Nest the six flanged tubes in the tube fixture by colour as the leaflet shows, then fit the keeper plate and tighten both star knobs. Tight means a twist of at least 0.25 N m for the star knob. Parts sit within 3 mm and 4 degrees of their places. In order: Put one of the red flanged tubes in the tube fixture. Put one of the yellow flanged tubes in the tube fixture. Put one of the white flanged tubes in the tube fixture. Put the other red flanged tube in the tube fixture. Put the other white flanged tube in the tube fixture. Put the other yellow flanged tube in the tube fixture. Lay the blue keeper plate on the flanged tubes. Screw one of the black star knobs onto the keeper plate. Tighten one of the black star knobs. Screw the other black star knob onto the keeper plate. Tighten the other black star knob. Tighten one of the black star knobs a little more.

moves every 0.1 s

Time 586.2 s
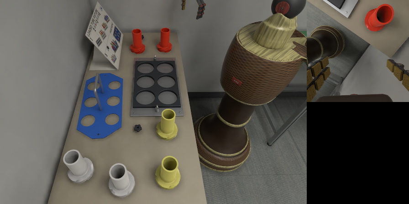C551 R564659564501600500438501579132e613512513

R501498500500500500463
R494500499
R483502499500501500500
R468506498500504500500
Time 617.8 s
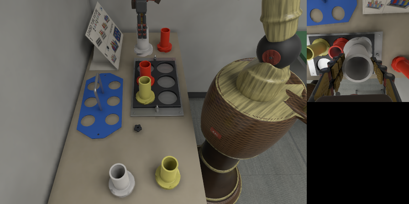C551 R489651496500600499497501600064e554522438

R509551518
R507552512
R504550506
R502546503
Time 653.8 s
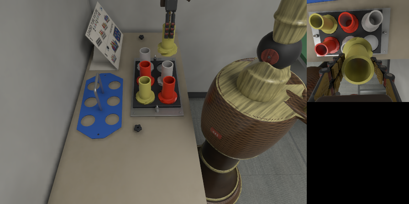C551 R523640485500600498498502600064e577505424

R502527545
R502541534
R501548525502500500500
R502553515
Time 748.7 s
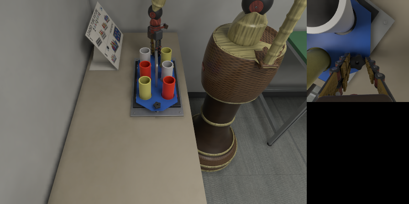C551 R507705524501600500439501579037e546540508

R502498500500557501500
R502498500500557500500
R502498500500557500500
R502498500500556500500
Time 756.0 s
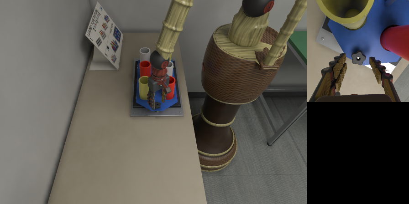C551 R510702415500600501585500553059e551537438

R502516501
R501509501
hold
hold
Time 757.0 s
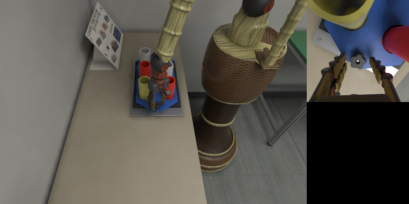C551 R510706416499600501585500553059e549540437

hold
hold
R501498503500499499495
R502498505499497499470
hold
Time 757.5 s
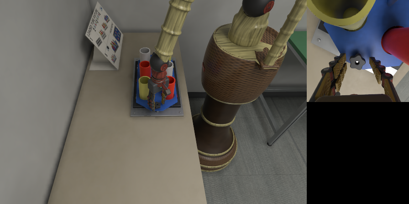C551 R510706416500600500584500554059e548540438

hold
hold
R501498501
hold
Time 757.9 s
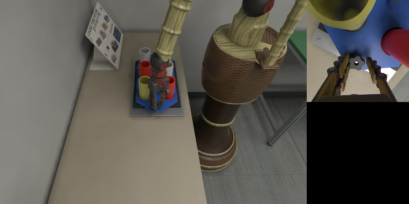C551 R510706417500600500584500555039e548540438

hold
hold
hold
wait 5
R502498502500501499500
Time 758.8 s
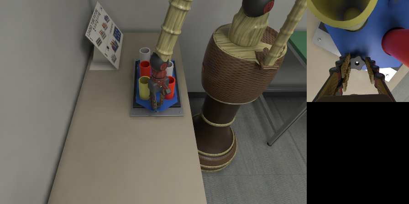C551 R510705416500600500584500555037e549540438

R502498502500505499500
R502498502500511499500
R502498502500519499500
R502498502500524499500
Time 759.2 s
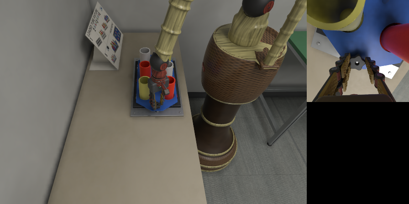C551 R510705416500600500591500542037e548540438

R502498502500526499500
R502498502500526499500
R502498501500527499500
R502498501500525499500
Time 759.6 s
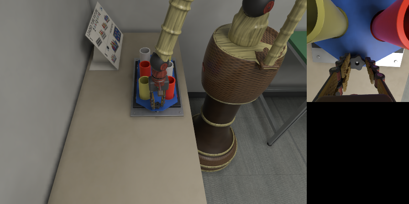C551 R510706416500600500599500513037e548540438

R501498502500517499500
R501498502
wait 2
R501498502500502500517
hold
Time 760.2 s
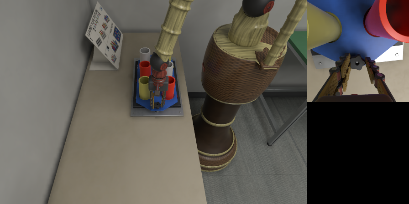C551 R510706416500600500600500494037e548540438

hold
R501498502500502500500
hold
hold
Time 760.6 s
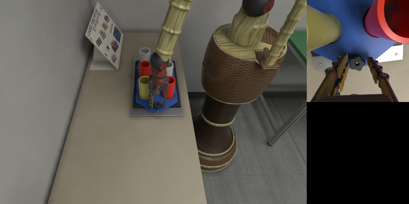C551 R510705417500600499600500493053e548540438

hold
hold
hold
hold
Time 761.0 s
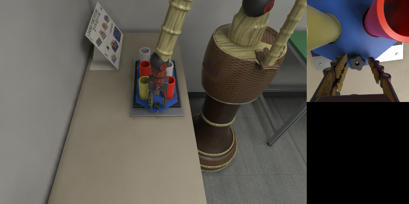C551 R510705416500600500600500492054e548540438

R501487501
R502474501
R501458501
R502450502500500500540
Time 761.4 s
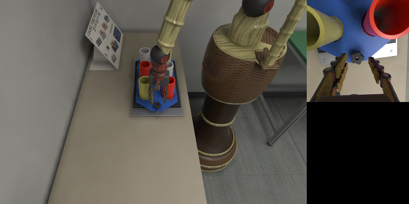C551 R510694416500600499600500492054e553533440

R501445501500500500540
R502444500500500499540
R504444498500500499540
R508445494501500499540
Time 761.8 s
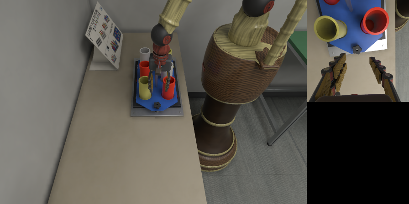C551 R511672416499600499600500492063e564519446

R513447489501500499540
R518450485500500499540
R522454482500500499540
R524460480500500499540
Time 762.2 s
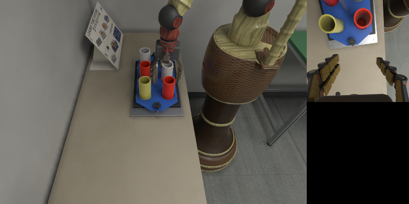C551 R518652409500600499600500492097e578508450

R520470483500500499540
R515480488
R508490494
R503495498
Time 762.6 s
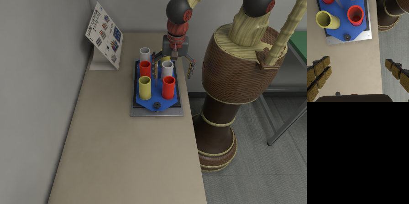C551 R523645404500600500600500492131e584504451

hold
hold
hold
hold
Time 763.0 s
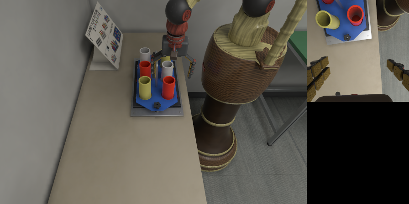C551 R523645404500600499600499492132e584504451

R502498501
R503498501
hold
hold
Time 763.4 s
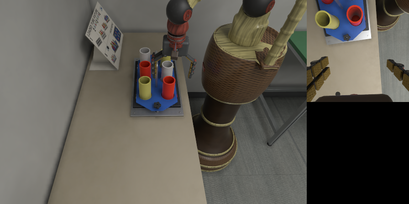C551 R523645404500600499600499492132e585504451

hold
hold
hold
hold
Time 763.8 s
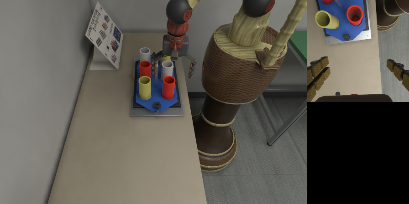C551 R523645404501600499600499492132e585504451

hold
hold
hold
hold
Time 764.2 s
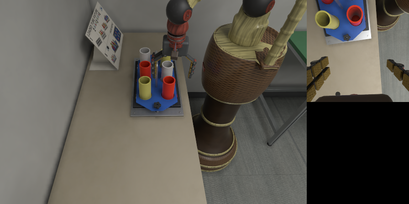C551 R523645404501600499600499492132e585504451

done
